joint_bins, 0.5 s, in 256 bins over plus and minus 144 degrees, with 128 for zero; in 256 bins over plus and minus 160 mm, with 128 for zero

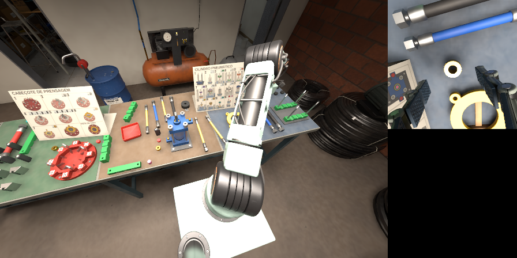R joints 30 60 -28 64 27 62 -148, 486 -443 92, 0 0 -100, -100 1 0, 78. Torso joints 438. Base. Camera -11 117 704, 56 -15 -82, -26 -97 0

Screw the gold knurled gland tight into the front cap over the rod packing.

129 131 130 128 128 124 128 87 128 128 128 128
